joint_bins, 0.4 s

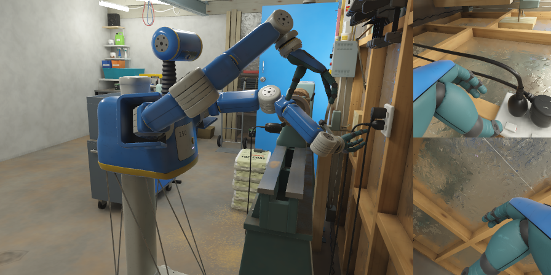R joints 101 59 -51 90 -100 100 -129, 594 -146 1285, 0 0 -100, 100 0 0, 96, tips 15 -12 123, 21 106 124, 4 106 125. L joints 98 30 -112 64 38 -90 -96, 785 244 1104, 79 47 39, 4 -67 74, 53, tips 16 -15 125, 21 -82 126, 4 -84 125. Torso joints 584. Base. Camera 647 -1057 1373, -37 90 -24, 93 38 1

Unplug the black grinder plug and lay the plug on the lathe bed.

128 128 128 128 128 128 128 255 128 128 128 128 128 128 128 128 128 124 125 129 102 126 147 115 118 127 124 128 128 131 128 128 129 128 128 128 128 128
